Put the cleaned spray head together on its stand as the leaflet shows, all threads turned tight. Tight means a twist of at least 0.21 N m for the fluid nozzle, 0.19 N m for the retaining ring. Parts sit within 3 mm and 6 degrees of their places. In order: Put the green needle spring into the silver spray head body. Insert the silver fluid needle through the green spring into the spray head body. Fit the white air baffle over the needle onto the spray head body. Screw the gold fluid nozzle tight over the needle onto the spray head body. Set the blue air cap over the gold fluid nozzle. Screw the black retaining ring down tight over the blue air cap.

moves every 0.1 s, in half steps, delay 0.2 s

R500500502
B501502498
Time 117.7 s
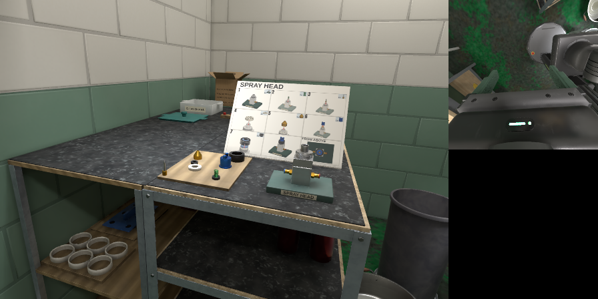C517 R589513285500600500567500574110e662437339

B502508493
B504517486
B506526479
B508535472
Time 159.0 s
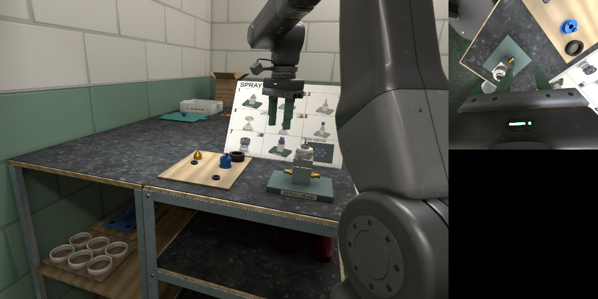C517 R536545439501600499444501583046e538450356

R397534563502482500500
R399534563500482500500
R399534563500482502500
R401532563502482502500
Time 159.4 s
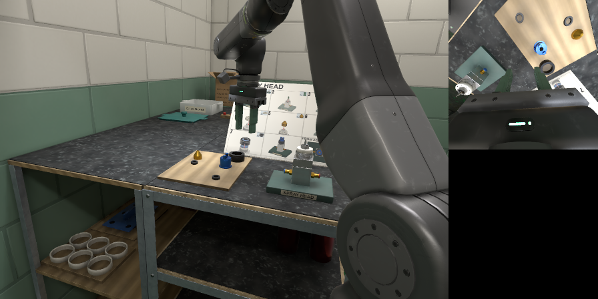C517 R514553453501600500433501574046e526462370

R403532561502482502500
R407532559500482502500
R422532549500486500500
R443532537502490500500
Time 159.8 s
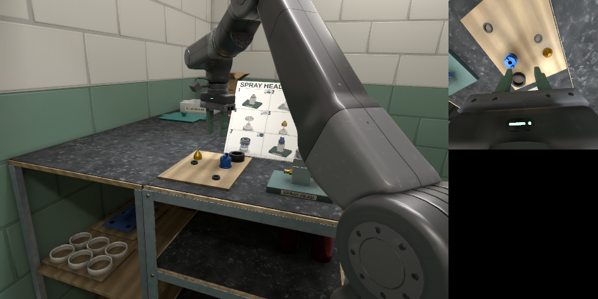C517 R492560467500600500424500565046e514479382

R468532521502494502500
R489532507
R498520500
hold
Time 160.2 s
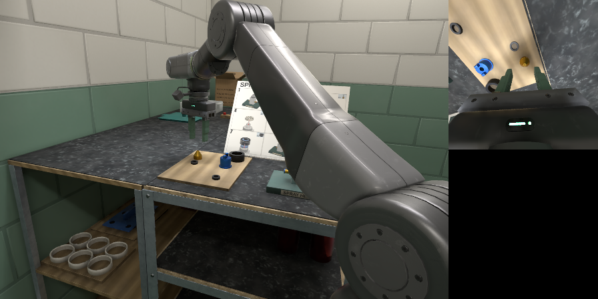C517 R481567474500600500420500559046e508490387

hold
hold
hold
R504498500
R506496499
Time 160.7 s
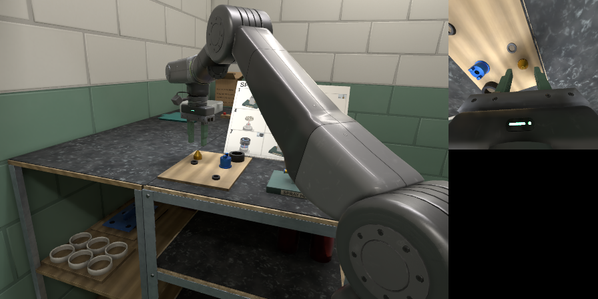C517 R481569474500600500420500559046e508490387

hold
hold
R502498498500498500500
hold
R502502498
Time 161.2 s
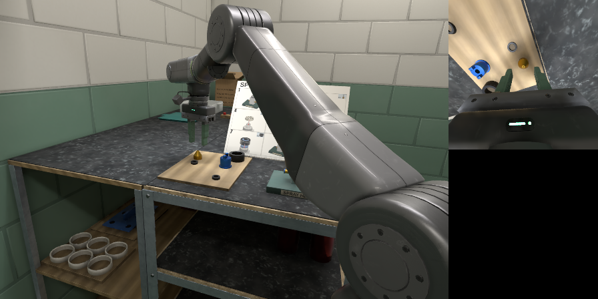C517 R481569474500600500420500559046e508490387

R502516498
R502532498
R502542498
R502544498
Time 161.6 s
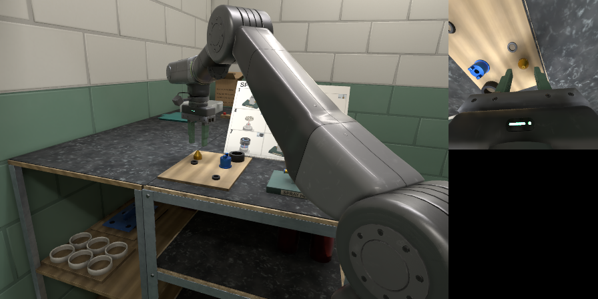C517 R481571474500600500419500559046e508491388

R502540498
R502530498
R502516498
hold
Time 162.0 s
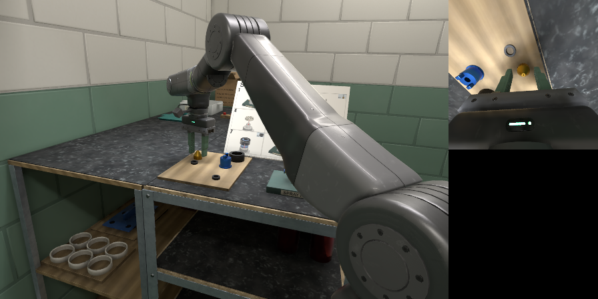C517 R481581474500600500419500559046e507494389

hold
R502498498500500500460
R502498498500500500460
R502498498500500500460
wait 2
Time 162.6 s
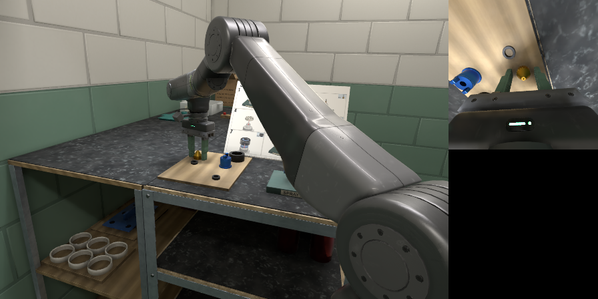C517 R481582474500600500419500559046e507494390

R502498498500500500472
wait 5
R502474498
R504448498
R511420493
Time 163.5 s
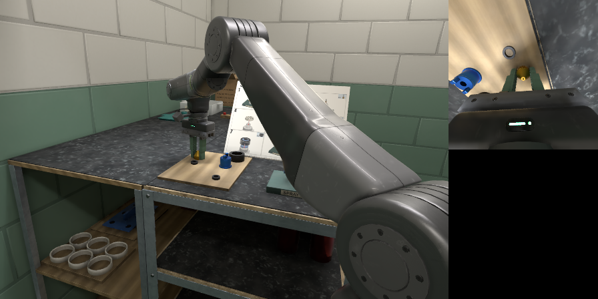C517 R481581474500600500419500559027e507494389

R523408484500496500500
R549412467500490500500
R576428451500486500500
R595444439500484500500
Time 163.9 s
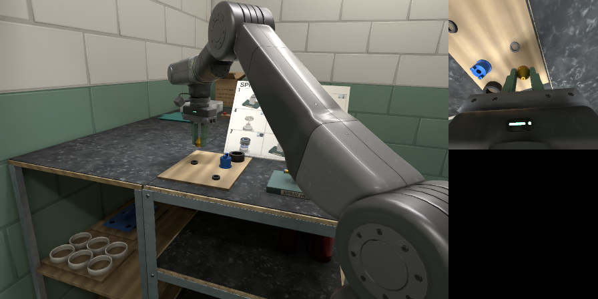C517 R484565472500600500418500557027e512483384

R601456435500482500500
R601462435500482500500
R601464435498482500500
R601464435498480498500
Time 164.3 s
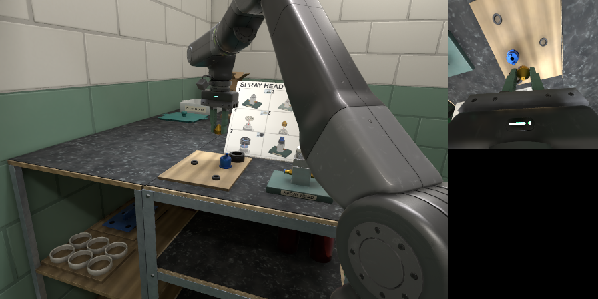C517 R504554459500600501411499546027e525464371

R601462435500480498500
R599462435500482500500
R599464435500482500500
R591470442500484498500
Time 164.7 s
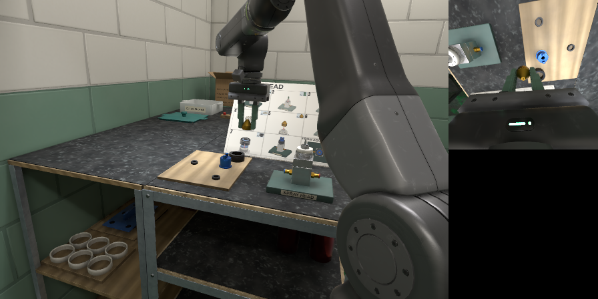C517 R528546443499600500405499532027e536452358

R582478447500486498500
R572486451498486500500
R566492456498486500500
R561498460500488498500
